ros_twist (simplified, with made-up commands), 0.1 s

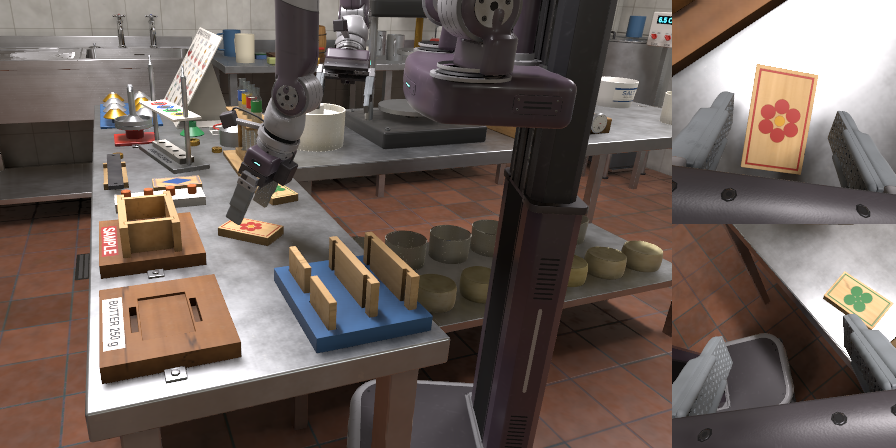R 278 -66 186, 7 68 -73, 100 -8 2, 94. L 422 225 54, 39 -14 -91, -33 -94 1, 80. Base. Camera 231 1138 413, 4 -92 -39, -100 -6 3

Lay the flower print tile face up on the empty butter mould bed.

right_twist: {linear: {x: 0.000, y: 0.000, z: 0.000}, angular: {x: 0.00, y: 0.00, z: 0.00}}
right_gripper: {position: 0.094}
left_twist: {linear: {x: 0.002, y: 0.005, z: -0.078}, angular: {x: 0.04, y: 0.02, z: 0.00}}
left_gripper: {position: 0.080}
cmd_vel: {linear: {x: 0.000, y: 0.000}, angular: {z: 0.00}}
